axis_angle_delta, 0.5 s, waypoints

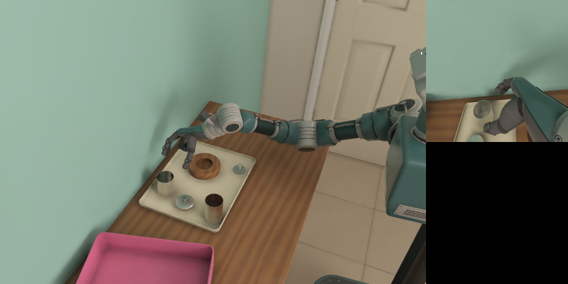R 728 22 122, 28 58 -77, 90 -44 -1, 75, tips 15 2 125, 23 92 126, 6 92 125, -10 40 67, -21 39 60. Base. Camera 325 916 1002, 23 -73 -64, -95 -31 1

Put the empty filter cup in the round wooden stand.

position: 1.9 4.1 -6.0; rotation: 0.09 0.20 -0.98 0.4; gripper: 7.6; thumb: 0.0 0.0 0.0; index: 0.0 0.0 0.0; middle: 0.0 0.0 0.0; ring: 0.0 0.0 -0.1; little: 0.0 0.0 0.0
base: 0.0 0.0 0.0
